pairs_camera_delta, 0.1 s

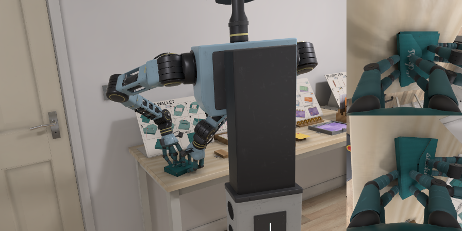R 76 232 1322, -25 78 58, -59 -60 55, 19, tips 19 -17 131, 19 18 131, -19 18 131, -19 -18 131. L 10 219 1373, 29 96 -4, 57 -21 -79, 18, tips 19 18 131, 19 -17 131, -19 -17 131, -19 18 131. Base. Camera 1350, -8 -97 -22

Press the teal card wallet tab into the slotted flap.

R: position x=+0 y=+0 z=+0 grip=-1 thumb thumb_x=-1 thumb_y=+0 thumb_z=+0 index index_x=+0 index_y=+0 index_z=+0 middle middle_x=+0 middle_y=+0 middle_z=+0 ring ring_x=+0 ring_y=+0 ring_z=+0 | L: position x=+1 y=+2 z=-1 rotation rx=+3.2 ry=-0.9 rz=+2.6 grip=-1 index index_x=+0 index_y=+1 index_z=-1 middle middle_x=+0 middle_y=+0 middle_z=+0 | base forward=+0 left=+0 turn_left=+0.0
